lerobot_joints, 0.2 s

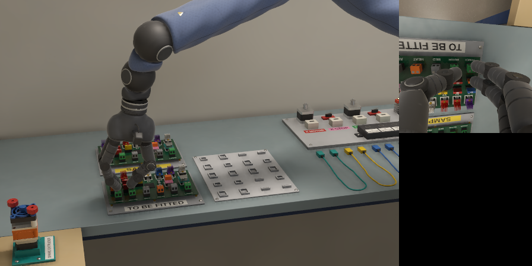R joints 113 5 -119 78 -59 22 122, 898 125 57, 13 11 -99, 71 69 17, 14, tips 0 -18 175, 15 18 178, -15 19 178. Torso joints 524. Base. Camera 6 1235 774, 48 -78 -39, -85 -52 -1
{"j1.pos": 112.8, "j2.pos": 4.8, "j3.pos": -118.9, "j4.pos": 78.2, "j5.pos": -59.4, "j6.pos": 21.8, "j7.pos": 122.4, "grip.pos": 9, "thumb_x.pos": 0.0, "thumb_y.pos": -17.7, "thumb_z.pos": 175.5, "index_x.pos": 15.2, "index_y.pos": 18.3, "index_z.pos": 177.8, "middle_x.pos": -15.2, "middle_y.pos": 19.0, "middle_z.pos": 177.6, "t1.pos": 523.7, "forward.pos": 0.0, "left.pos": 0.0, "turn_left.pos": 0.0}

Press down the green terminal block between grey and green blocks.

{"j1.pos": 112.1, "j2.pos": 5.0, "j3.pos": -119.0, "j4.pos": 78.4, "j5.pos": -59.1, "j6.pos": 21.1, "j7.pos": 122.4, "grip.pos": 11, "thumb_x.pos": 0.0, "thumb_y.pos": -20.3, "thumb_z.pos": 176.7, "index_x.pos": 15.2, "index_y.pos": 18.7, "index_z.pos": 177.9, "middle_x.pos": -15.2, "middle_y.pos": 19.4, "middle_z.pos": 177.8, "t1.pos": 523.3, "forward.pos": 0.0, "left.pos": -0.1, "turn_left.pos": 0.0}
